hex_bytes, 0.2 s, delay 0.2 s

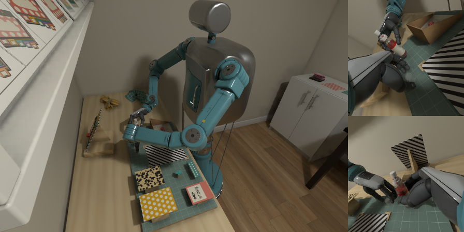R -202 658 774, 12 45 -88, -99 -1 -14, 25, tips 16 26 124, 21 66 125, 4 66 126. L -189 707 668, 0 100 0, 31 0 -95, 39, tips 15 -20 124, 24 -75 125, 7 -75 125. Base. Camera 1550, 2 59 81, 100 -3 0

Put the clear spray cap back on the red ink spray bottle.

800800800800800800E448008008008008008008008008007FD7FE80580080080095E800800800800800800800800800800800800
